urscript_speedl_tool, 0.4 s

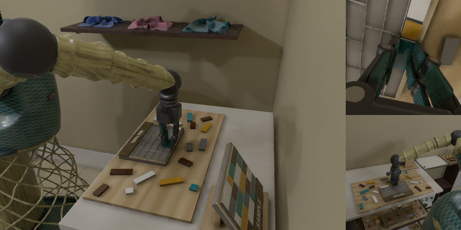R -23 567 895, -1 100 1, 95 1 -30, 22. Base. Camera 617, -1 46 89, 100 2 0

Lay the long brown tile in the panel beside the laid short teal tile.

speedl(in_tool([0.000, 0.000, 0.000, 0.00, -0.01, 0.00]), a=5)
rq_move(174)
set_base([0.000, 0.000, 0.000])
